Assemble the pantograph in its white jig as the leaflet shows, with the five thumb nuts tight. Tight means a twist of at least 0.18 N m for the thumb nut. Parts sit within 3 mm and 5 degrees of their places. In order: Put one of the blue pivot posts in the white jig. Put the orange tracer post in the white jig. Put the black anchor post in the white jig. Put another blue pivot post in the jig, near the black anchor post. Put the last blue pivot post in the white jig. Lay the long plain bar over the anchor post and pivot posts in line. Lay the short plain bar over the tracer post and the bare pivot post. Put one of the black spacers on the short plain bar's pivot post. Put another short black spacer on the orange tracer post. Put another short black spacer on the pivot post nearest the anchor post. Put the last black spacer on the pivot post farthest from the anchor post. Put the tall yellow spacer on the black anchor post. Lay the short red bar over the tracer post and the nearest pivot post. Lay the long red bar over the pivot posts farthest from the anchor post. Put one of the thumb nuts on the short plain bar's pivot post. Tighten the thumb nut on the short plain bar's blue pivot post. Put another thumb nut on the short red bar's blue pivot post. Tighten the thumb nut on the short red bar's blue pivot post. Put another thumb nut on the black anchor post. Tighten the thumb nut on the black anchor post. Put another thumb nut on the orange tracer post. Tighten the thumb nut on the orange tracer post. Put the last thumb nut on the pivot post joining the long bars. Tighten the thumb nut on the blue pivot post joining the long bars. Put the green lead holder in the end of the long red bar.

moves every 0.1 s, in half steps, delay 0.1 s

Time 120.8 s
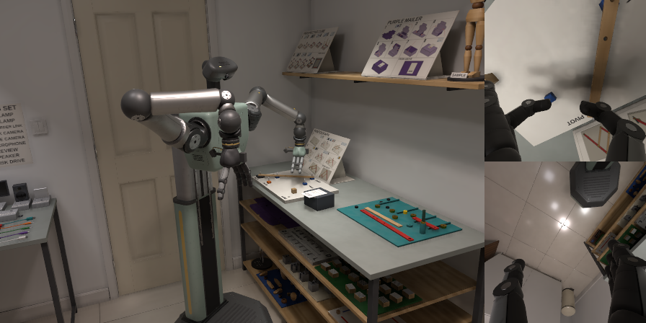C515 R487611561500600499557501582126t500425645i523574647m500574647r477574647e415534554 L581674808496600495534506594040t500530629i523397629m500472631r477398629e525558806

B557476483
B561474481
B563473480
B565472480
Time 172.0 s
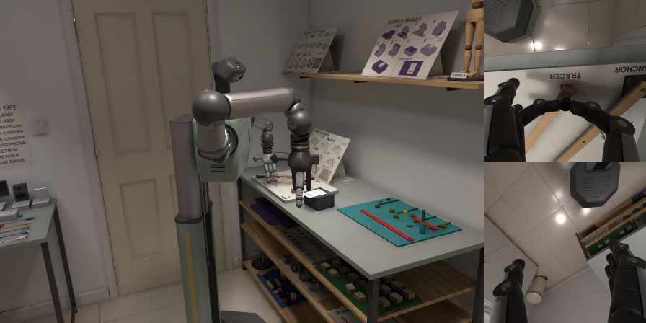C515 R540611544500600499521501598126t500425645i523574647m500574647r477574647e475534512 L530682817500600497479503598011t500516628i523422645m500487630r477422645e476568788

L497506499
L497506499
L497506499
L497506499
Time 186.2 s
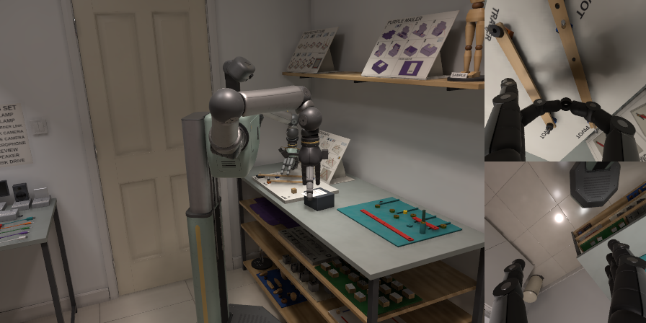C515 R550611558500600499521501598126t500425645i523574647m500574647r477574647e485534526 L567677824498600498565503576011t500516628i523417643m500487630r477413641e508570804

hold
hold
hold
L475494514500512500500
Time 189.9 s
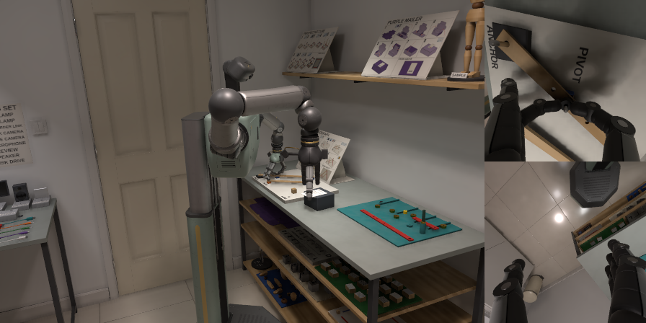C515 R550611558500600499521501598126t500425645i523574647m500574647r477574647e485534526 L544688840496600499589504546011t500516628i523417643m500487630r477413641e503567803

Lt500497499i500498499m500505498
Lt500501500i500499500m500500501r500499500
Lm500499500
Lt500501500
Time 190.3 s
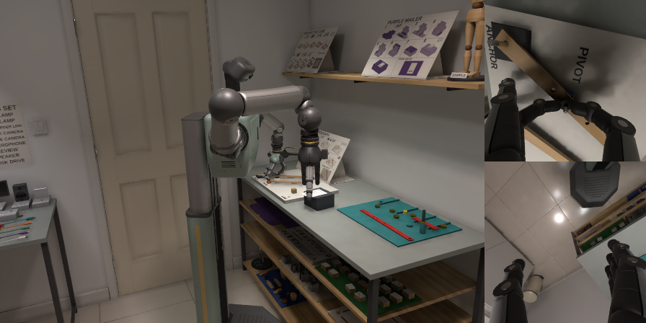C515 R550611558500600499521501598126t500425645i523574647m500574647r477574647e485534526 L544688840496600499589504546014t500517628i523416643m500486631r477413641e503567803

Lt500501499m500499499
Lt500503500i500497498m500496500r500498499
Lt500508500i500492495m500492500r500493495
Li500487491m500492500r500490492
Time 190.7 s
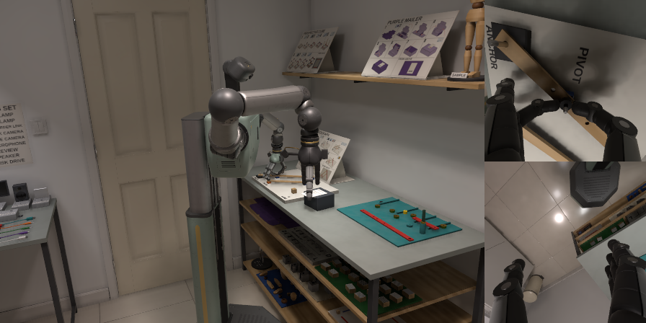C515 R550611558500600499521501598126t500425645i523574647m500574647r477574647e485534526 L544688840496600499589504546020t500520628i523414642m500483630r477410639e503567803

Lt500505501i500487491r500490492
Li500491493
Li500493494r500494495
L497494499r500496496
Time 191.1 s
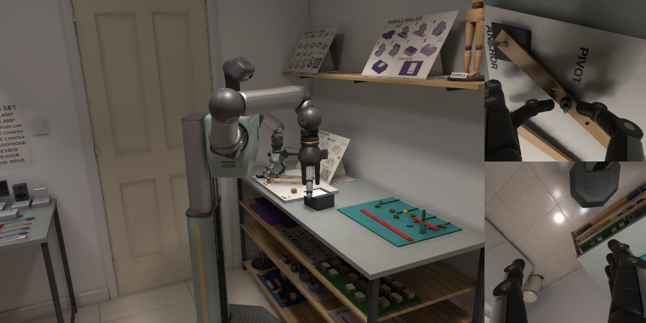C515 R550611558500600499521501598126t500425645i523574647m500574647r477574647e485534526 L544688840496600499589504546030t500525629i523402633m500477630r477404635e503567803

L497480499t500502500i500496497m500498500r500496497
L497462499
L497452499
L497454499r500496497
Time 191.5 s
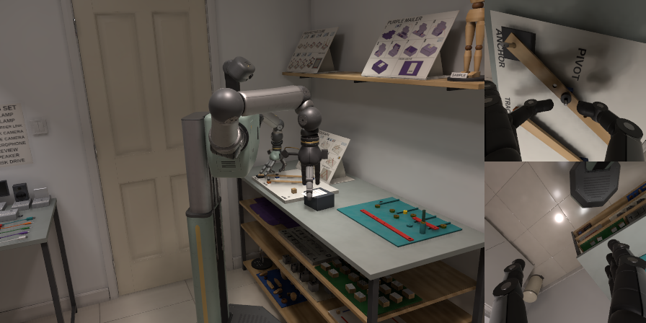C515 R550611558500600499521501598126t500425645i523574647m500574647r477574647e485534526 L544682840496600499589504546033t500526629i523399630m500475630r477402633e500564803

L499470498i500498498r500496496
L499488498
hold
hold
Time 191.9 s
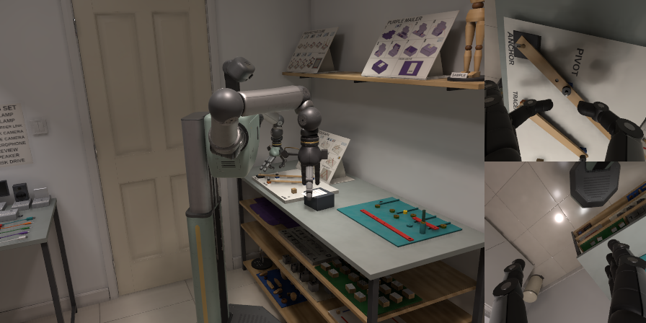C515 R550611558500600499521501598126t500425645i523574647m500574647r477574647e485534526 L544678840496600499589504546034t500527629i523399631m500475630r477398630e499563803

hold
B502499493
B505498482
B508496469
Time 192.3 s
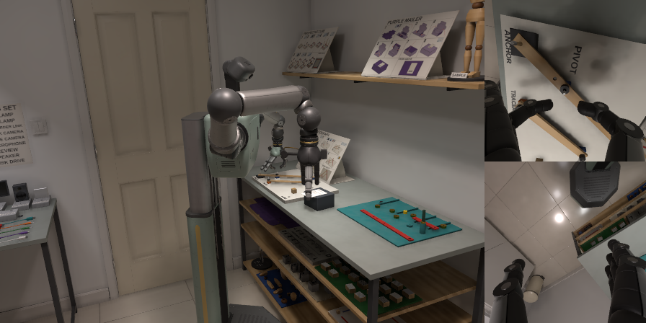C515 R548610556500600499523501597126t500425645i523574647m500574647r477574647e482534525 L549678838496600499590504543034t500527629i523399631m500475630r477398629e503563801

B511495457
B514493445
B516492436
B518491431
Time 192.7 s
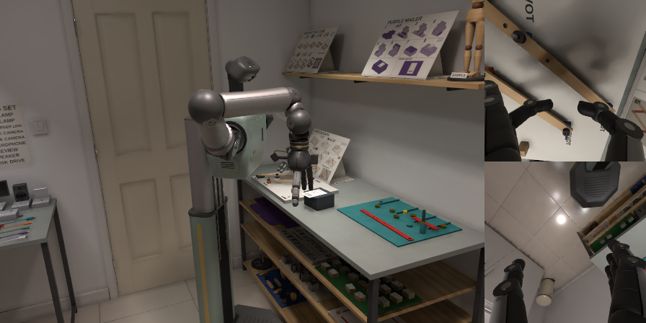C515 R535611542500600499538501592126t500425645i523574647m500574647r477574647e465534522 L581678820496600499596504529034t500527629i523399631m500475630r477398629e529563791

B519491427
B519491424
B519491425
B518491427
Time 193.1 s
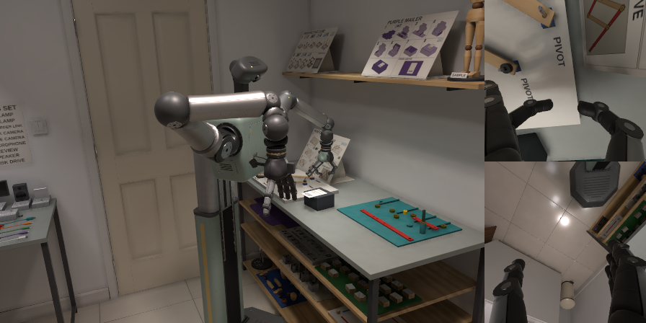C515 R514611525500600500558501582126t500425645i523574647m500574647r477574647e441534521 L620678787496600501600504507034t500527629i523399631m500475630r477398629e563563770

B517491431
B515492441
B514494449
B510495460
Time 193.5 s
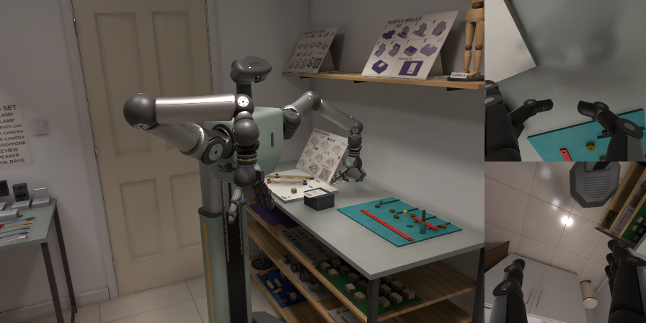C515 R496611516500600500571500571126t500425645i523574647m500574647r477574647e425534524 L644678756496600501599504490034t500527629i523399631m500475630r477398629e583563752

B507497472
B503498486
hold
hold
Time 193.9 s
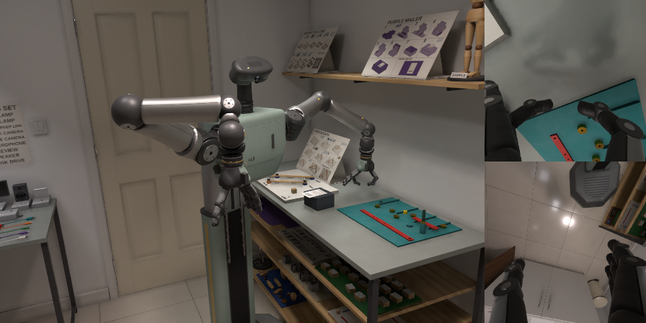C515 R487611513500600500575500566126t500425645i523574647m500574647r477574647e416534527 L652678742496600502598504483034t500527629i523399631m500475630r477398629e593563740

hold
hold
hold
hold
